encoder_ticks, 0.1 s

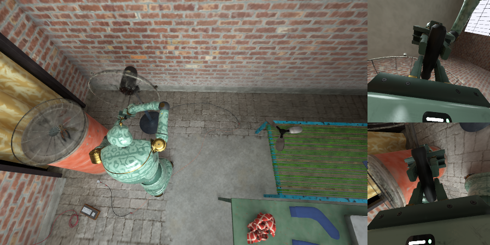R joints 112 20 -104 104 102 -46 -69, 485 78 978, 17 59 -79, -15 -78 -61, 28. L joints 49 9 -41 48 -46 118 124, 521 58 994, -16 -59 79, -16 -78 -61, 28. Torso joints 270. Base. Camera -298 -416 2359, 40 -3 -91, -17 -98 -4
3321,2272,860,3236,3206,1519,1267,28,2604,2154,1582,2599,1524,3387,3458,28,270,0,0,2048

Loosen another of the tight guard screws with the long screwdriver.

3329,2265,857,3228,3221,1504,1264,0,2610,2141,1580,2571,1519,3418,3442,43,270,0,0,2048
